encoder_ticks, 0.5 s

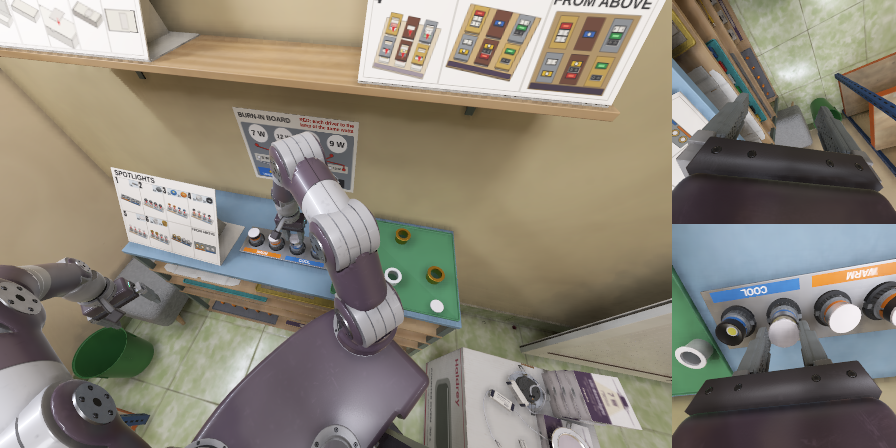R joints 11 34 30 87 0 28 42, 459 -266 92, -1 0 -100, 80 60 0, 41. L joints 5 46 14 78 0 42 -5, 536 229 129, 0 0 -100, 0 100 0, 94. Torso joints 748. Base. Head -42 53. Camera -1 -50 816, 45 -41 -80, -67 -74 0
2174,2438,2392,3042,2052,2370,2523,41,2103,2568,2211,2933,2047,2528,1994,94,748,0,0,2048,1567,2648

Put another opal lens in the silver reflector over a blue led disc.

2175,2455,2398,3034,2052,2356,2522,36,2103,2568,2211,2933,2047,2528,1994,94,748,0,0,2048,1569,2648
